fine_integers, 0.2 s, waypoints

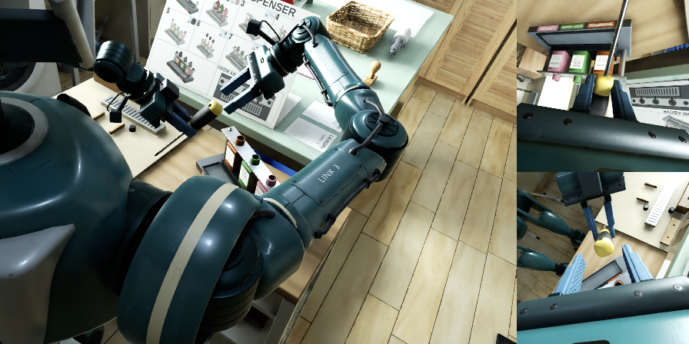R 516 -45 1042, -35 60 -72, 87 50 0, 56. L 479 23 961, 36 -62 -70, 87 50 0, 26. Base. Camera -166 -300 1536, 71 16 -69, 37 -91 16
51620,-4549,104235,-12189,-21092,-4823,5648,47904,2297,96094,11999,20828,-5051,2648,0,0,0

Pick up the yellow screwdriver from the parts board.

51586,-4605,104240,-12194,-21090,-4827,5648,47894,2299,96117,11997,20825,-5052,0,0,-14,-4
